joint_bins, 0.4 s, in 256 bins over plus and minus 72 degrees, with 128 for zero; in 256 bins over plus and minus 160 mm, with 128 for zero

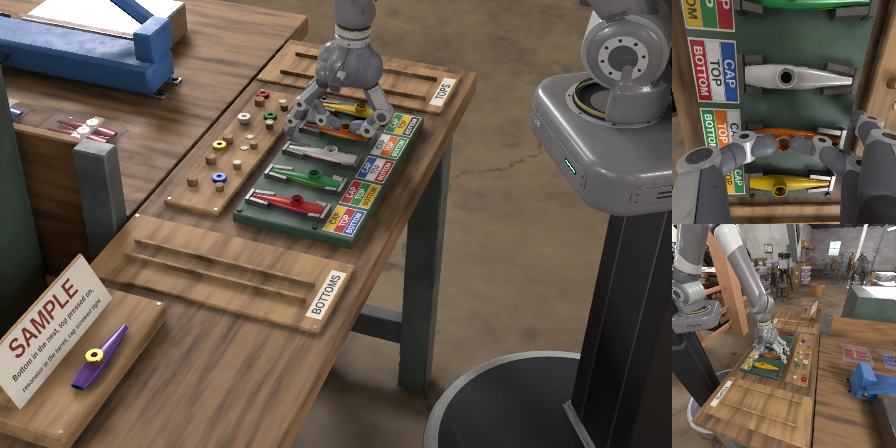R joints 32 29 -10 123 9 31 -30, 408 -289 16, 6 1 -100, 83 -55 5, 15, tips 0 -21 155, 30 95 176, 0 17 158, -30 95 176. Torso joints 792. Base. Camera 790 1213 976, -19 -78 -60, -97 23 1

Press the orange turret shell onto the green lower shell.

127 124 127 128 125 132 129 0 128 128 128 128 128 128 128 128 128 128 128 128 129 128 128 128
